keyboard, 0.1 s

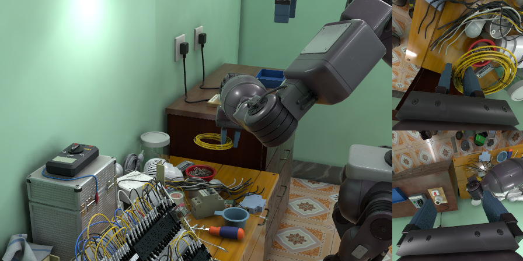R 257 211 1458, 0 100 0, -33 0 -94, 94. L 114 581 1413, -9 99 -6, -100 -9 0, 26. Camera 720, 1 36 93, 100 -2 0

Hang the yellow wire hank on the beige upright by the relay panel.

L> a8 r6 s15 k1 q4 j1 x26
